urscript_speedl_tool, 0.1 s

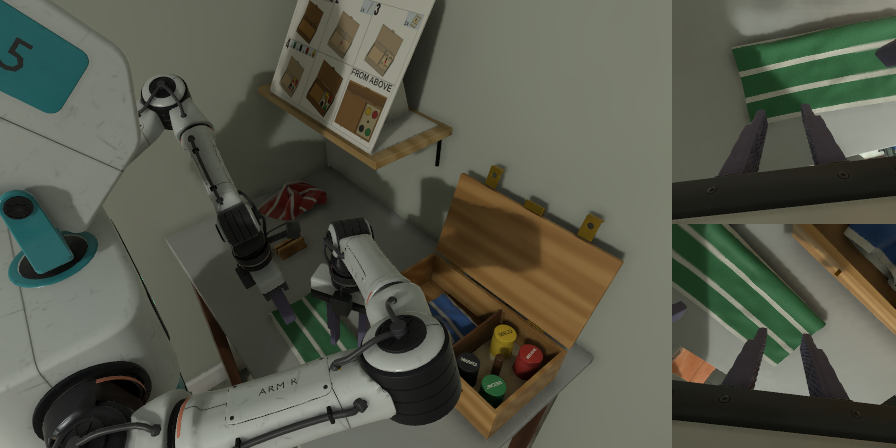R -15 730 516, -4 100 -4, 91 2 -40, 45. L -151 739 610, 17 98 8, 49 -1 -87, 45. Base. Camera 818, -4 64 77, 100 5 0

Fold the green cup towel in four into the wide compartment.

speedl(in_tool([0.058, -0.028, 0.013, 0.13, -0.11, 0.57]), a=5) # right
rq_move(166) # right
speedl(in_tool([0.010, 0.065, 0.010, 0.00, 0.00, 0.00]), a=5) # left
rq_move(165) # left
set_base([0.000, 0.000, 0.00])
